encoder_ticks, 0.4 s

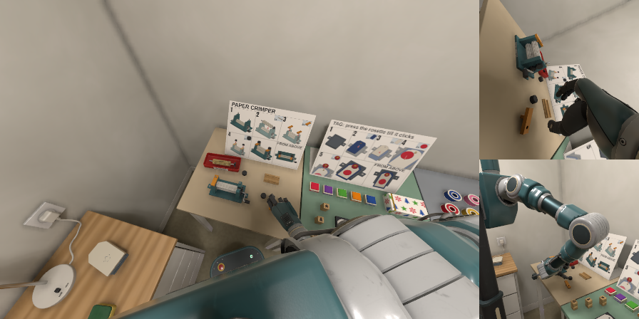R joints -19 66 -64 119 -77 -66 93, 266 -237 98, 58 -29 -76, 79 44 43, 55, tips 15 14 124, 24 84 125, 6 84 125, -10 40 66, -21 39 60. Torso joints 871. Base. Head -17 57. Camera 117 -25 779, 52 -15 -84, -29 -96 0
1827,2799,1317,3403,1173,1302,3104,55,15,14,124,24,84,125,6,84,125,-10,40,66,-21,39,60,871,0,0,2048,1857,2700

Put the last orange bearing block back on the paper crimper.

1807,2796,1394,3447,1433,1302,3388,42,15,19,124,23,76,125,6,77,125,-10,40,66,-21,39,60,871,0,0,2048,1857,2700
